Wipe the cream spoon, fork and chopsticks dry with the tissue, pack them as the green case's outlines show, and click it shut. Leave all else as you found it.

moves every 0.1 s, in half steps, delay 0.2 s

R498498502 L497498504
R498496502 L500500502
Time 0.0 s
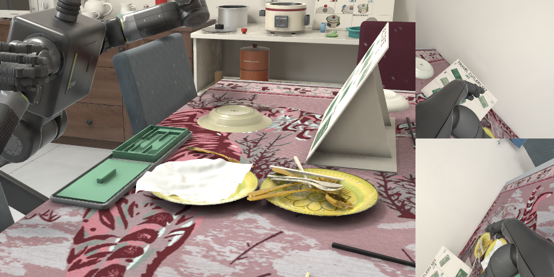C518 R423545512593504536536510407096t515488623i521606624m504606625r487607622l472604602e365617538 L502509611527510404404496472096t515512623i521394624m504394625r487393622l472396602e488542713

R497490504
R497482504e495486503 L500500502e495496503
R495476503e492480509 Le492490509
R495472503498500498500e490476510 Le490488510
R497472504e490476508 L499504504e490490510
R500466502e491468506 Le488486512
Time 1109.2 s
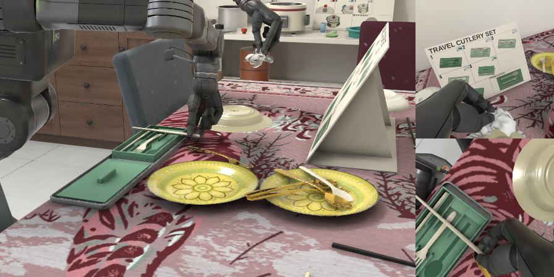C518 R492603571473557422519582554001t515539624i523555625m507554626r490543555l478541551e483526526 L538560616486591460405500533000t519459625i526448626m505456624r490457556l478458551e462525695

R498504502e496524509
R498504500
R498506500
hold
hold
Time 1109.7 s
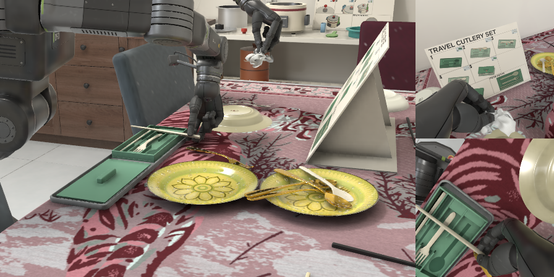C518 R491604572472550418517587547001t514539624i523554625m507555626r490543555l478541551e482531530 L538560616486591460405500533000t519459625i526448626m505456624r490457556l478458551e462525695

hold
hold
Rt501509497i500497499m499494497
Rt501500500i500500501m500499500
Rt500499500i500501500m500501500
Rt500499500i500502500m500502500
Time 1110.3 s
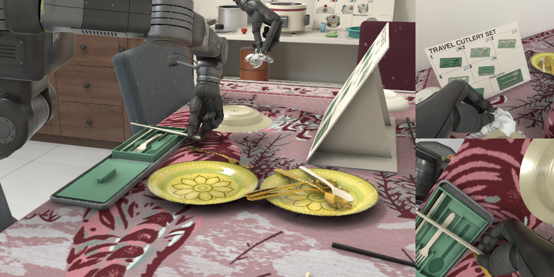C518 R491604572472550418517587547002t514537624i523554625m506555626r490543555l478541551e482531530 L538560616486591460405500533000t519459625i526448626m505456624r490457556l478458551e462525695

Rt500499499i500503499m500503499
Rt500498500i500503500m500504500
Rt500497499i500503500m500507500
Rt500497500m500508501
Rt500498500m500510501
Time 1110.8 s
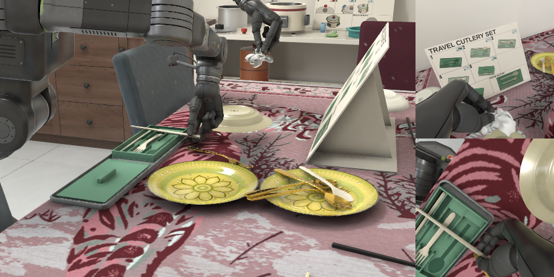C518 R491604572472550418517587547008t514534624i523558625m506555625r490543555l478541551e482531530 L538560616486591460405500533000t519459625i526448626m505456624r490457556l478458551e462525695

Rt501500500m501510502
Rt500501500m501511502
Rm501511503
Rm501512503
Rm501512503
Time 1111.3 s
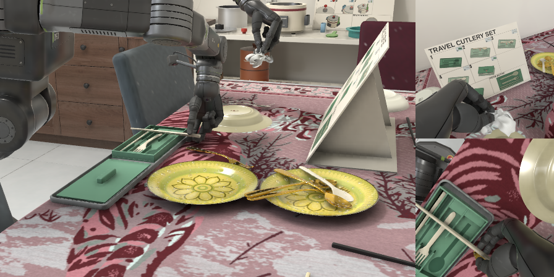C518 R491604572472550418518586547010t514533624i523559625m507557624r490543555l478541551e482530530 L538560616486591460405500533000t519459625i526448626m505456624r490457556l478458551e462525694

Rm501512503
Rm500512502
R498504500502502500500t500498500i500503500m500516502r500499502l500499501
R500498500511506496500t501497500i500504500m500517501r500498504l500499504
R502494498524508492500i500504500m500518501r501497505l501498506
R501494496530506489500r500499506
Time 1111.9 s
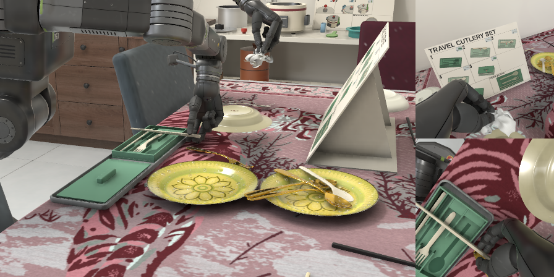C518 R491603572472552419519585549013t514532624i523560625m506560625r490543556l478541551e483530528 L538560616486591460405500533000t519459625i526448626m505456624r490457556l478458551e462525694

R497496495533504488500l501500502
R495496495533502488500r500500502l500500502
R495496495535500488500m500508502r500500502
R497496493535500488500m500503502r500500502l500499502
R497494493535500486500m500498501r500500502l500500502e482500430
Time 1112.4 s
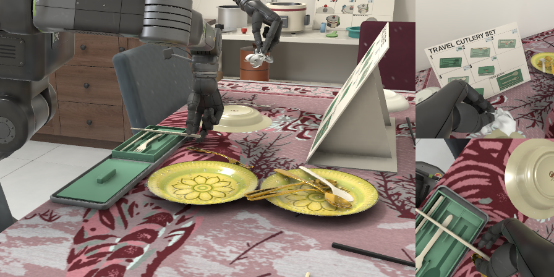C518 R492603572476575438529566569023t515530624i523563625m506573626r490541563l478540557e481529510 L538560616486591460405500533000t519459625i526448626m505456624r490457556l478458551e462525695

R495494493535500486500m500491499r500500502
R495494493533500486500m500490498l501500501
R495496493533500488500m500492498
R497496491535500488500
R496496491535500486500m500498500
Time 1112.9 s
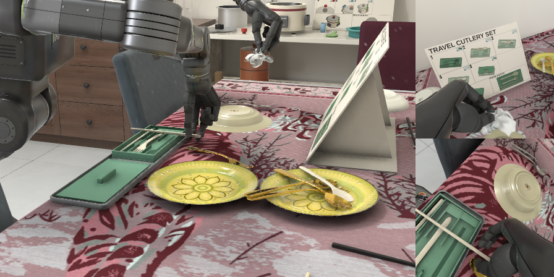C518 R491603572487592464535538585020t515530624i523563625m506567626r490541566l479539560e475531492 L538560616486591460405500533000t519459625i526448626m505456624r490457556l478458551e462525695

R496496491533500486500
R495498493533500486500
R497498493531500487500
R497498495522500492500
R498498498509500497500
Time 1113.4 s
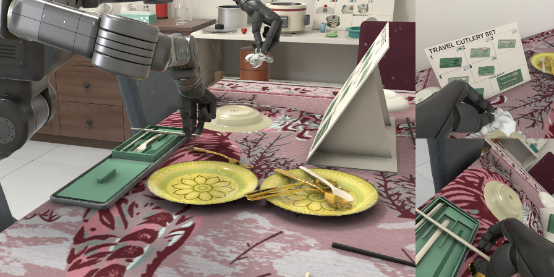C518 R491603571499600493538507592019t515530624i523563625m506564625r490541566l479539560e465537476 L538560616486591460405500533000t519459625i526448626m505456624r490457556l478458551e462525695

hold
R498500500
hold
hold
Rm500499500
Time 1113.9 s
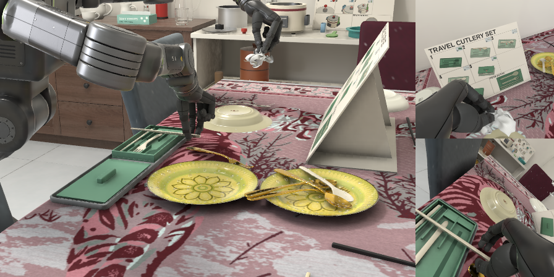C518 R491603571501600500538500593019t515530624i523563625m506564625r490541566l479539560e463538475 L538560616486591460405500533000t519459625i526448626m505456624r490457556l478458551e462525695

Rt500504500i501496500m500495500
hold
Rt500504500i500496500m500495500
Rt500504500i500496500m500495500
Rt500504500i500496500m500495500
Rt500504500i500496500m500495500
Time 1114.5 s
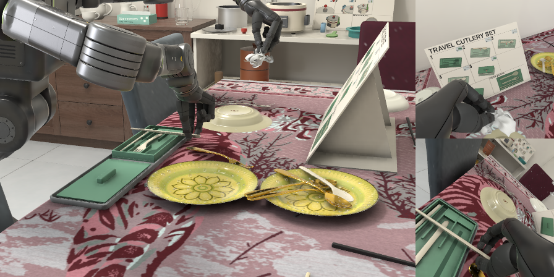C518 R491603571501600500538500592009t515534624i524559625m506558625r490541566l479539560e463538474 L538560616486591460405500533000t519459625i526448626m505456624r490457556l478458551e462525695

Rt500504500i500495500m500495500
Rt500501500i500498500m500499500
Rt501508498i499497499m500497498r500500499l500500499
Rt501515495i498496498m499494496r500500497l500500497
Rt502518493i498494497m499492495
